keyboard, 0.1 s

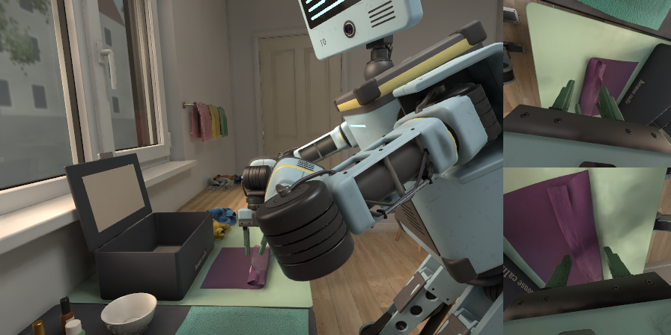R 6 352 810, -2 99 -16, 99 0 -12, 60. L 37 312 703, -32 93 19, -93 -35 13, 46. Base. Camera 389, -1 14 99, 100 5 0

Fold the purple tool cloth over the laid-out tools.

R> f6 L> d3 w1 i1 j1
